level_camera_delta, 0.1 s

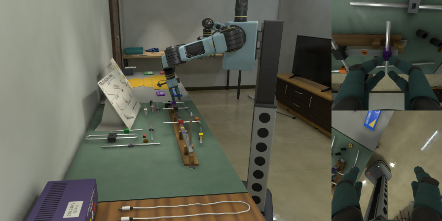R 280 268 1922, 0 100 0, 79 0 61, 112, tips 19 -66 131, 19 66 131, -19 66 131, -19 -66 131. L 59 485 1629, 25 97 2, -9 0 100, 9, tips 18 11 131, 19 -14 131, -19 -12 131, -19 12 131. Base. Camera 579, 0 33 94, 100 1 0

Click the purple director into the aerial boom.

R500500500i500500500m500500500r500500500 L500505500500500500493t501496500i500504500m500505500r500495500
